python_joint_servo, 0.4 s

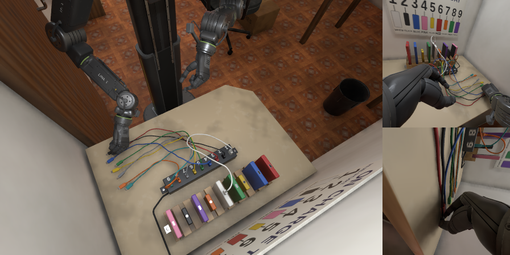R joints -30 29 -10 102 -49 -60 37, 295 -437 10, -7 -80 -60, 100 -9 1, 0, tips 12 31 104, 13 49 106, 5 37 60, -8 33 54, -18 33 49. L joints 2 14 -51 128 12 -64 67, 313 -115 204, -19 -72 -66, -98 17 10, 11, tips 13 -23 105, 13 -56 105, 6 -36 62, -9 -34 56, -18 -33 50. Torso joints 935. Base. Camera 671 -340 759, -35 25 -90, 57 82 1
right.servo_j([-0.525, 0.506, -0.171, 1.781, -0.847, -1.045, 0.638])
right.gripper.move(0.000)
right.move_thumb(0.012, 0.031, 0.104)
right.move_index(0.013, 0.049, 0.106)
right.move_middle(0.005, 0.037, 0.060)
right.move_ring(-0.008, 0.033, 0.054)
right.move_little(-0.018, 0.033, 0.049)
left.servo_j([0.035, 0.241, -0.891, 2.227, 0.204, -1.113, 1.163])
left.gripper.move(0.011)
left.move_thumb(0.013, -0.023, 0.105)
left.move_index(0.013, -0.056, 0.105)
left.move_middle(0.006, -0.036, 0.062)
left.move_ring(-0.009, -0.034, 0.056)
left.move_little(-0.018, -0.033, 0.050)
torso.move(0.935)
base.move(0.000, 0.000, 0.000)

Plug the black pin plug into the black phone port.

right.servo_j([-0.510, 0.498, -0.178, 1.739, -0.857, -1.026, 0.655])
right.move_thumb(0.013, 0.039, 0.103)
right.move_index(0.015, 0.037, 0.103)
right.move_middle(0.006, 0.037, 0.056)
right.move_ring(-0.008, 0.033, 0.051)
right.move_little(-0.018, 0.033, 0.045)
left.servo_j([0.038, 0.237, -0.892, 2.223, 0.204, -1.116, 1.164])
left.move_thumb(0.014, -0.023, 0.105)
left.move_middle(0.005, -0.037, 0.062)
left.move_ring(-0.009, -0.034, 0.055)
